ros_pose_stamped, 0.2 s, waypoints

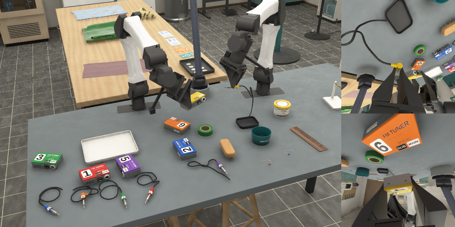R 256 -118 100, -13 76 -63, -93 -31 -18, 60. L 248 89 156, -5 -40 -91, 71 -66 25, 11. Camera 1529 -363 831, -85 12 -51, 17 99 -4
right_pose: {position: {x: 0.2560, y: -0.1179, z: 0.0999}, orientation: {x: -0.755, y: 0.497, z: 0.292, w: 0.313}}
right_gripper: {position: 0.0597}
left_pose: {position: {x: 0.2479, y: 0.0892, z: 0.1562}, orientation: {x: 0.905, y: 0.371, z: -0.100, w: 0.181}}
left_gripper: {position: 0.0113}

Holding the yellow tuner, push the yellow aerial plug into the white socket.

right_pose: {position: {x: 0.2455, y: -0.0974, z: 0.1019}, orientation: {x: -0.785, y: 0.441, z: 0.314, w: 0.300}}
right_gripper: {position: 0.0497}
left_pose: {position: {x: 0.2484, y: 0.0898, z: 0.1572}, orientation: {x: 0.909, y: 0.363, z: -0.100, w: 0.180}}
left_gripper: {position: 0.0013}
